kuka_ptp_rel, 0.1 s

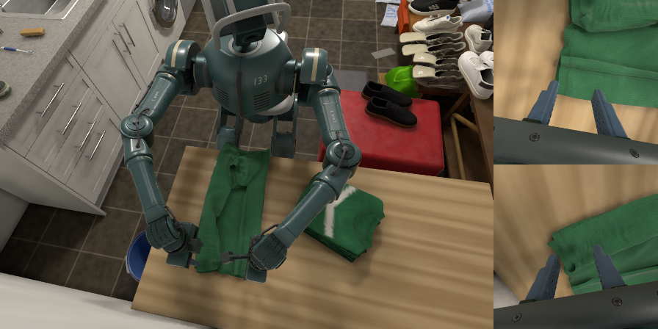R joints 99 7 -105 44 -66 82 124, 610 -53 889, -1 16 -99, -100 -1 0, 45. L joints 94 19 -91 52 -74 84 -56, 611 105 893, 0 -28 -96, -100 -2 1, 45. Torso joints 283. Base. Camera 747 190 1738, -46 -16 -87, -19 98 -8

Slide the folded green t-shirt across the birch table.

R: PTP_REL {A1 -0.70, A2 -0.80, A3 -0.05, A4 -1.58, A5 -0.12, A6 -0.14, A7 -0.76}
L: PTP_REL {A1 -0.39, A2 -0.47, A3 -0.06, A4 -0.96, A5 -0.11, A6 -0.24, A7 -0.58}
